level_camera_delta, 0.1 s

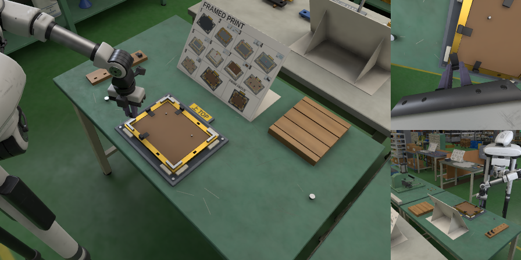R -217 842 713, 0 100 0, 95 0 -30, 17. Base. Camera 931, 1 80 61, 100 -1 0

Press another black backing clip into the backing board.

R537501450499522500483 B500500500
